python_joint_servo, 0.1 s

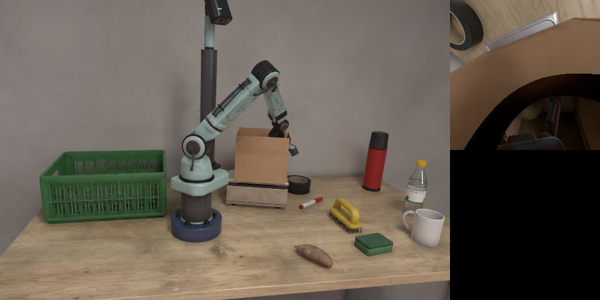R joints -23 39 58 120 15 33 40, 66 331 145, -31 14 -94, 38 -89 -26, 64. Camera 630 -739 543, -56 79 -27, 81 59 3
arm.servo_j([-0.399, 0.675, 1.019, 2.095, 0.258, 0.582, 0.699])
arm.gripper.move(0.064)

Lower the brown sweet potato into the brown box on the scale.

pass
